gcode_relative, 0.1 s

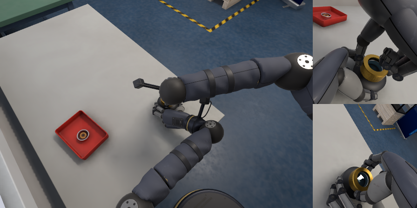R 624 -69 913, 1 1 -100, 63 -77 0, 53, tips 15 12 124, 24 81 126, 6 80 125, -10 40 60, -21 39 54. L 615 -65 872, 70 -41 -59, -50 -86 0, 78, tips 15 -1 124, 24 -95 125, 6 -94 125, -10 -43 56, -22 -42 51. Camera 376 189 1458, 40 -32 -86, -59 -81 3

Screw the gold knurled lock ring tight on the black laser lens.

T1 G91 G1 X0.0 Y0.1 Z0.0 A0.1 B-0.1 C2.1 S39.8
T1 M100 (thumb) -0.5 -3.8 0.0
T1 M100 (index) -0.1 1.7 0.1
T1 M100 (middle) 0.0 2.6 0.2
T2 G91 G1 X0.0 Y0.1 Z0.0 A0.0 B0.0 C0.0 S63.1
